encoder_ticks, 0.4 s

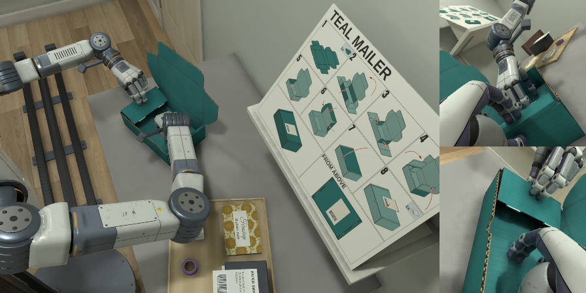R joints 63 24 -88 81 79 -41 -19, 544 21 17, 1 1 -100, 30 95 1, 52, tips 15 12 124, 24 80 126, 6 80 125, -10 40 66, -21 39 59. L joints 35 36 -33 70 114 -75 -86, 550 172 73, 3 -52 -85, -4 85 -52, 22, tips 15 -29 124, 24 -66 125, 6 -67 126, -10 -40 65, -22 -39 58. Torso joints 747. Base. Camera 170 -659 1096, 37 41 -83, 74 -67 0
2770,2319,1043,2974,2946,1578,1827,52,15,12,124,24,80,126,6,80,125,-10,40,66,-21,39,59,2442,2461,1672,2846,3344,1190,1069,22,15,-29,124,24,-66,125,6,-67,126,-10,-40,65,-22,-39,58,747,0,0,2048

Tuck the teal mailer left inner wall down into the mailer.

2754,2314,1039,2951,2954,1591,1803,51,15,14,125,24,81,126,6,81,126,-10,40,67,-21,39,59,2438,2435,1665,2806,3330,1198,1043,20,15,-30,124,24,-65,125,7,-64,125,-10,-41,65,-21,-39,58,745,0,0,2048
